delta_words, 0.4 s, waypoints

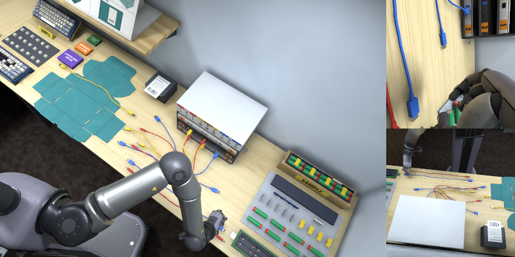R 162 1070 127, 49 86 -17, 32 0 95, 12, tips 14 22 90, 14 57 92, 6 37 62, -8 34 56. Base. Camera 1130, 5 89 45, 100 -5 0

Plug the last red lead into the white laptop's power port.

R right 12 down 31 near 59 tipaway 1 cw 16 tipleft 2 close 1t500500500i500500500m500500500r500500500 B500500500
